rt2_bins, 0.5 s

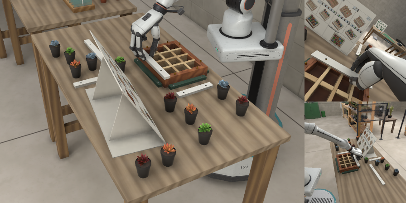R 568 284 70, -2 9 -100, 94 33 1, 22, tips 21 41 177, 34 85 179, 9 85 178, -14 61 80, -31 59 72. Base. Camera 750 1745 914, -11 -79 -60, -99 13 1

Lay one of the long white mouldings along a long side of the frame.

0 128 127 136 128 128 128 203 126 111 132 130 139 131 129 136 131 128 128 128 128 128 128 128 128 128
